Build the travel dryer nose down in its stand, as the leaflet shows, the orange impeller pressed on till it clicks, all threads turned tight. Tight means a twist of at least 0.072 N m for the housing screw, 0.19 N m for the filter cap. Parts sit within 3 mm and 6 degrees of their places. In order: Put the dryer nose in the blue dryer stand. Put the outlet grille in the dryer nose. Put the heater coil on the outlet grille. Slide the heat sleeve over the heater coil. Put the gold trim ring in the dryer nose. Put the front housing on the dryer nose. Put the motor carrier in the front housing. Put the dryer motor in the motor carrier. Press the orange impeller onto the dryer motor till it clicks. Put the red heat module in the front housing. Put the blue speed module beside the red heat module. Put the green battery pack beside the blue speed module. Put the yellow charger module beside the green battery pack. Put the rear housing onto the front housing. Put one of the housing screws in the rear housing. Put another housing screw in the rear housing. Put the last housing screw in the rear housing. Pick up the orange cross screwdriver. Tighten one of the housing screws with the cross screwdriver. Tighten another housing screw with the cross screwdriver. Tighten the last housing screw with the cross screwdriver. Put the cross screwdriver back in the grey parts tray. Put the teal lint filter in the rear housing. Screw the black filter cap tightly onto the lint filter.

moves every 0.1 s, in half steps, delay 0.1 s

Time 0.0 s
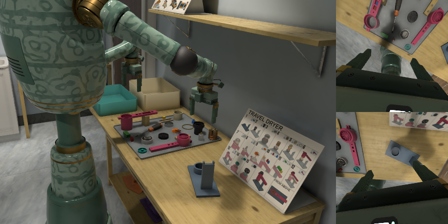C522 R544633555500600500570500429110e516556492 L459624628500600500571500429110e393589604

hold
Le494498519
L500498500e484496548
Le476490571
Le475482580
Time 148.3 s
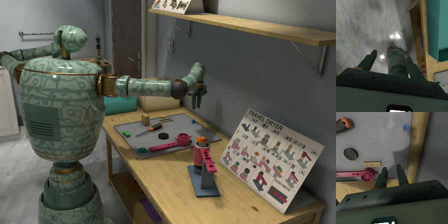C522 R546661661501600500578500563026e517612595 L332650721500600500600500491080e268606687

hold
hold
hold
hold
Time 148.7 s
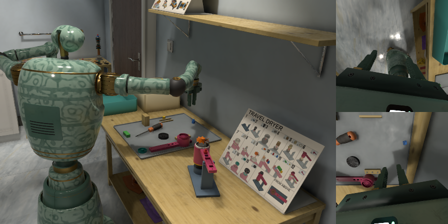C522 R542661669501600500575499566026e516612602 L326650720499600500600501495080e263606684

hold
hold
hold
R504518514500498500500
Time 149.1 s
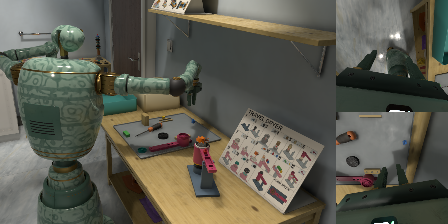C522 R542661669501600500575499566026e516612602 L325650720499600500600501495080e263606684

R508538530500496500500
R513560546500496500500
R518574558500494500500
R519582561500492500500
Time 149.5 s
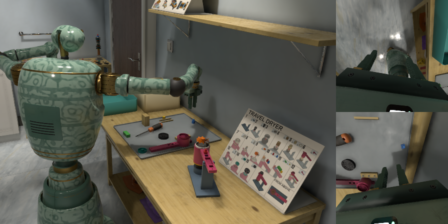C522 R544670676500600500573500568026e515616612 L326650720499600500600501495080e263606684

R518582558500494500500
R514570545501496498500
R508550530
R504526514503498499500
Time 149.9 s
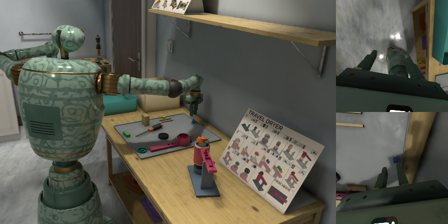C522 R547685686500600499571501571026e512622624 L326650720499600500600501495080e263606684

hold
hold
hold
R501510503500506500500
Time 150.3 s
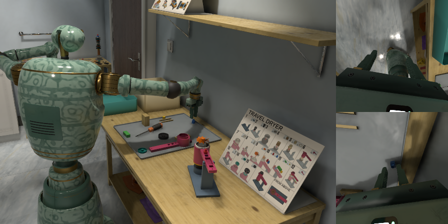C522 R548688688500600500570500571026e511624627 L326650720499600500600501495080e263606684

R504522505500512500500
R503534504
R502536501501504498500
R500524500
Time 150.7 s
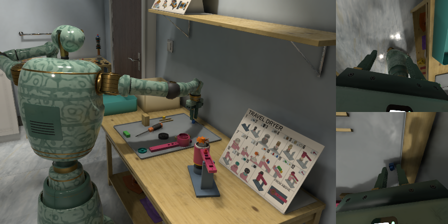C522 R548694689500600500574500568026e509626629 L326650720499600500600501495080e263606684

R501508498
hold
R498498499500500500483
hold
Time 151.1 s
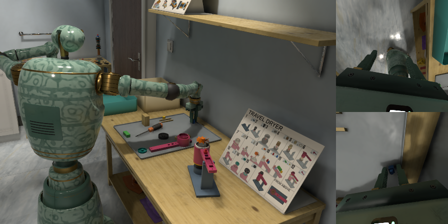C522 R548696689500600500574499567026e509627629 L326650720499600500600501495080e263606684

hold
hold
R501500498
R501500498500500500495
R500498500500500500504
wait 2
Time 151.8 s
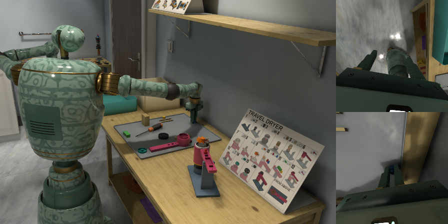C522 R548696689500600500574500567013e509627629 L326650720499600500600501495080e263606684

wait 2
R499494497
R501486498
R501468498
R500448500499500497500
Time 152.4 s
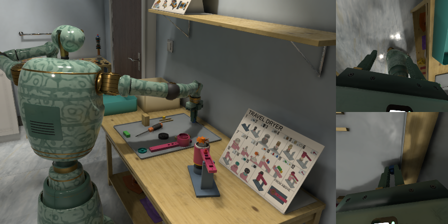C522 R549693689500600500574499567013e510626628 L326650720499600500600501495080e263606684

R500422500
R500402500499498497500
R500392500499498497500e508452491
R501398498499500497500e505458496
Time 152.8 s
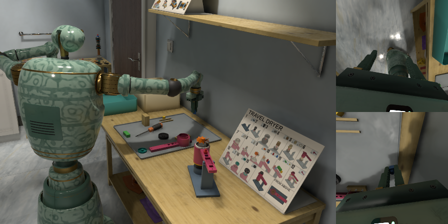C522 R548674689503600500573498568013e512618626 L326650720499600500600501495080e263606684

R501416498499500497500e503468499
R501440498
R500470500
R500488500
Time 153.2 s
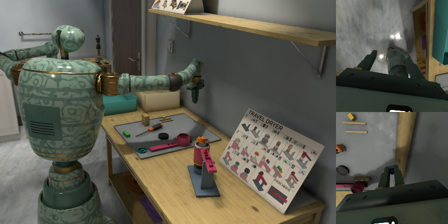C522 R549661689504600500573497568013e512614625 L326650720499600500600501495080e263606684

hold
hold
hold
B500500494
B500500483
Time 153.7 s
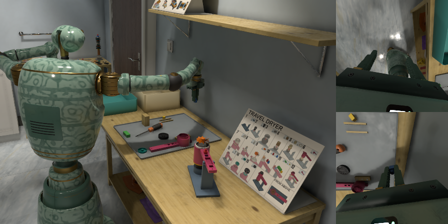C522 R549661688504600500574497568013e512613625 L326650721500600500600501495080e264606685

B500500469
B501500457
B501501447
B501501438
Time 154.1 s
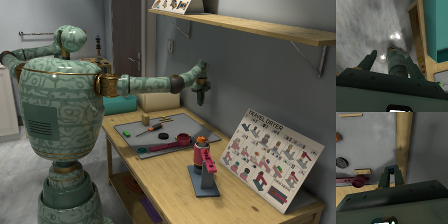C522 R559661667504600499581497559013e515613609 L341650725500600500599501483080e274606697

R498500499 B501500430
B501500424
B501500421
B501501420
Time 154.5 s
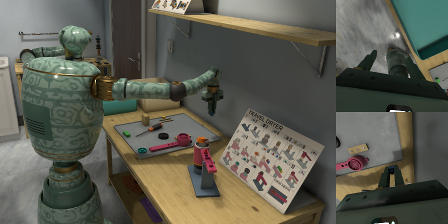C522 R570661627504600499592497540013e514613579 L369650730499600500593501463080e298606716

B501501422
B501501425
B501500431
B501500438
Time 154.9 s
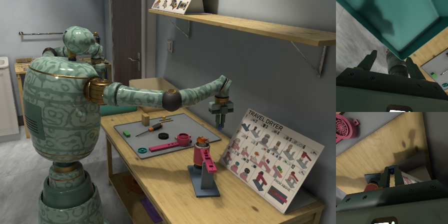C522 R571661589503600498598497521013e509613556 L395650729500600501584501445080e320606728

B501500448
B501500458
B500500470
B500500483
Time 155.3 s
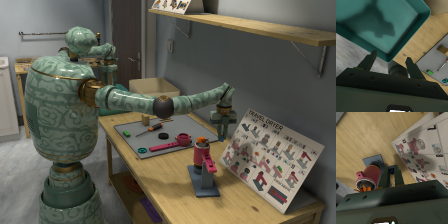C522 R568661559503600498600497506013e500613533 L415650724500600501575501433080e344606736

R498498499
hold
hold
hold
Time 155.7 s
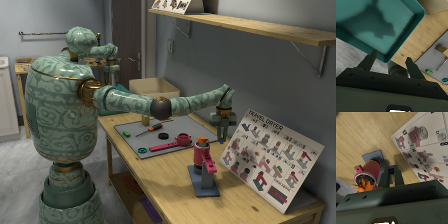C522 R568661557503600497600497505013e499613532 L416650724500600501574501433080e345606736

hold
R493478492498500499500
R486458481497500496500
R470448456495498493500
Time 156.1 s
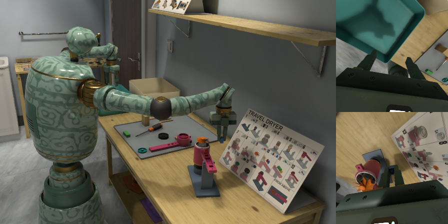C522 R567657555504600496600496505013e498612529 L416650724500600501574501433080e345606736

R455452433492496489500
R443466418491496488500
R439482413489498487500
R439504413489498487500
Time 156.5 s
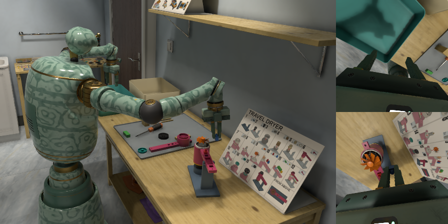C522 R558650542512599491599488508013e490610516 L416650724500600501574501433080e345606736

R444522420491498488500
R461534443495498493500
R478536469497498496500
R492526489
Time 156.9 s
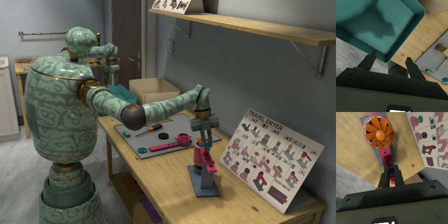C522 R547656528520597486598481510013e474610500 L416650724500600501574501433080e345606736

hold
hold
R498498499
hold
R498504499
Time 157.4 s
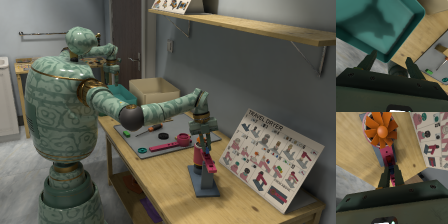C522 R547657528520597486598481511013e474610499 L416650724500600501574501433080e345606736

R498508499500498500500
R498512499
R497510501500498500500
R495506504
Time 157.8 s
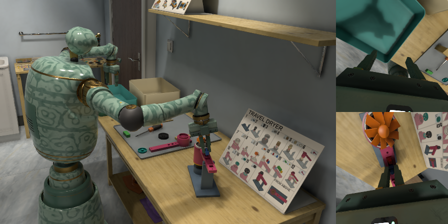C522 R547659528521597486597481512013e474610499 L416650724500600501574501433080e345606736

R493502505
R494502503506500510500
R498502499514500519500
R504504497517500523500
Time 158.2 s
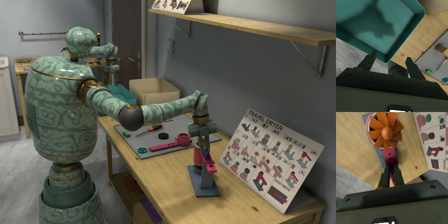C522 R546660528516598489598485512013e474610499 L416650724500600501574501433080e345606736

R505504498513500521500
R504504497513500519500
R504504497509500512500
R504506497504500505500
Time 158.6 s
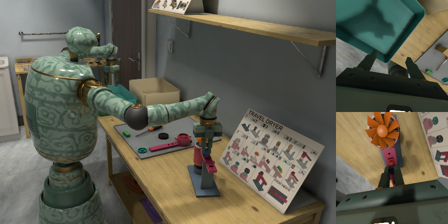C522 R547660528501600500599499511013e479611503 L416650724500600501574501433080e345606736

R502510497
R501514498
R499512497
hold
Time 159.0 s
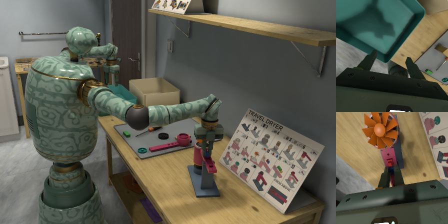C522 R547663528500600500599500511013e479611504 L416650724500600501574501433080e345606736

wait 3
R498500499
R498504499
R500508500
R500500500
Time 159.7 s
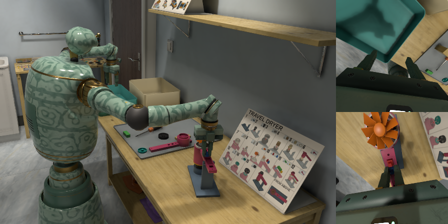C522 R547663528501600500599499511013e479611503 L416650724500600501574501433080e345606736

hold
hold
R498500499
hold
hold
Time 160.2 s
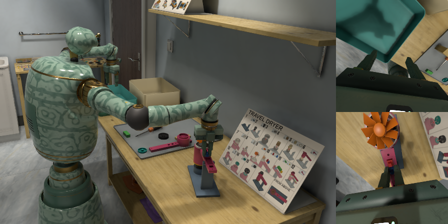C522 R547663528501600500599499511013e479611503 L416650724500600501574501433080e345606736

R498500499500500500510
hold
hold
hold
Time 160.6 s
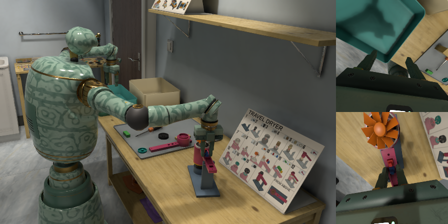C522 R547663528501600500599499511023e479611503 L416650724500600501574501433080e345606736

R500498500
R500490500
R500480500
R500470500
R500464500
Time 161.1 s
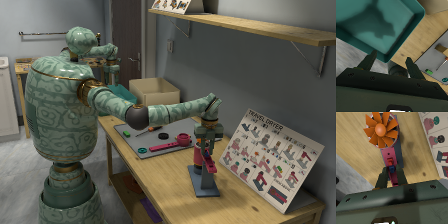C522 R547660528500600500599500511023e479611503 L416650724500600501574501433080e345606736

R493460505
R484456516500498500500
R464462539499496502500
R444474563499492502511
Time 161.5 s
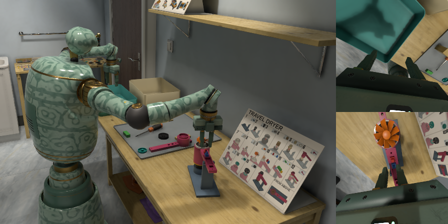C522 R545652530501600500599499512023e479610503 L416650724500600501574501433080e345606736

R432490576500492500500
R427502581502492501500
R426510582502492501500
R426516582501490503500
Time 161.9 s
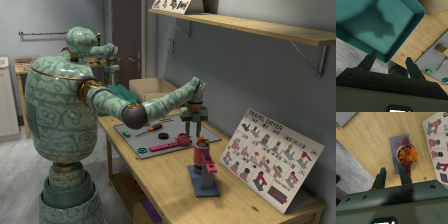C522 R530651548501600500598499518034e476609501 L416650724500600501574501433080e345606736

R426520582501490503500
R426522582502490501500
R426524582502492501500
R429526582501492503500
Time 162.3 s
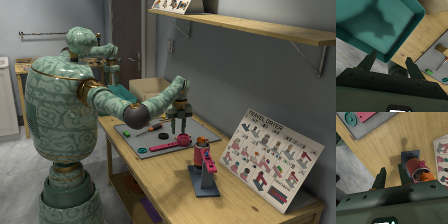C522 R515655565501600500597499524034e478610503 L416650724500600501574501433080e345606736

R429528582501492503500
R429530582502490501500
R427530581502490501500e544510548
R428530579502492501500
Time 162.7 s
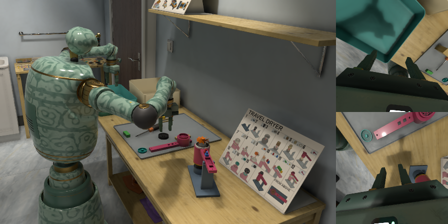C522 R502660579501600500595500530034e484612509 L416650724500600501574501433080e345606736

R430530580502492501500
R430534580501492503500
R431534578500492500500
R431532578500492500500
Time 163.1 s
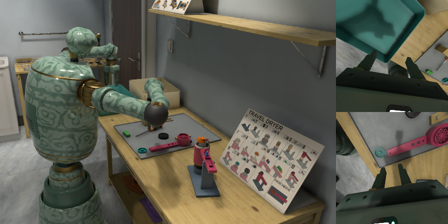C522 R486668598501600499593500536034e497616527 L416650724500600501574501433080e345606736

R429534577502490501500
R429536577502490501500
R432536576502492501500
R434536577502492501500
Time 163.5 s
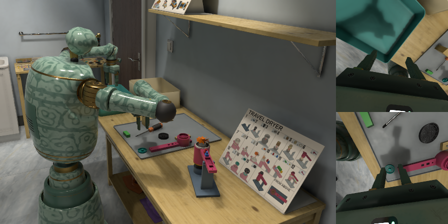C522 R472676614501600499591500542034e504622550 L416650724500600501574501433080e345606736

R432538576502492501500e498542614
R432540576502492501500
R435540576502492501500
R438542573502492501500
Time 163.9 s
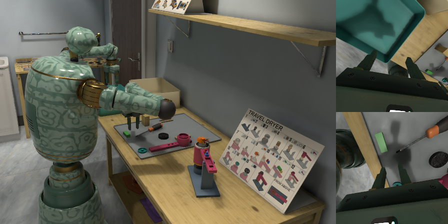C522 R458684630500600499588500547034e502630574 L416650724500600501574501433080e345606736

R450538557
R465532538502496501500
R482520520
hold
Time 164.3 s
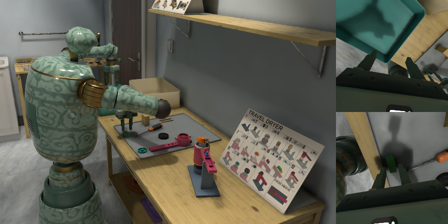C522 R450690639500600500587500550034e498635585 L416650724500600501574501433080e345606736

R499500502
hold
R500500500
R501510498
R501520498
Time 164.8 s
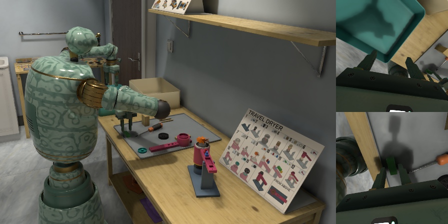C522 R450691639500600500587500550034e498636586 L416650724500600501574501433080e345606736

R501524498
R501522498
R501514498
R500506500501500498500
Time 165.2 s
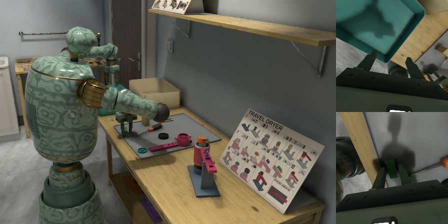C522 R450696639500600500587500550034e497639584 L416650724500600501574501433080e345606736

hold
R498498499500500500482
hold
hold
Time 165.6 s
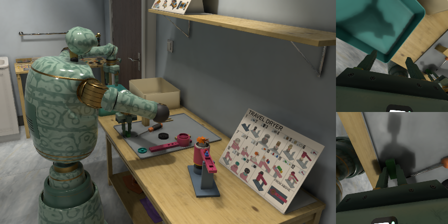C522 R450696639500600500587500550021e497640584 L416650724500600501574501433080e345606736

hold
R500500500500500500493
R500500500500500500504
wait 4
R498492499e499502502
R502486497
R512476484501502498500
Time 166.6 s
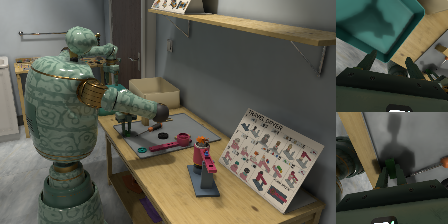C522 R450695639500600500587500550021e497640584 L416650724500600501574501433080e345606736

R526466466
R542458446499506497500
R558454429499508497500
R566452420499508497500
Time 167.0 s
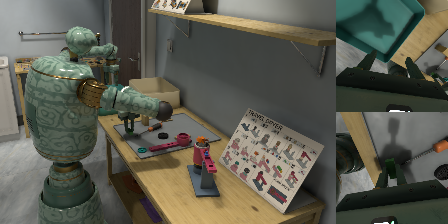C522 R456688631501600501588498547021e501634577 L416650724500600501574500433080e345606736

R566454415498508499500e512460385
R569454415498508499500e501462379
R569456415497508496500e491462378
R569456415497508496500
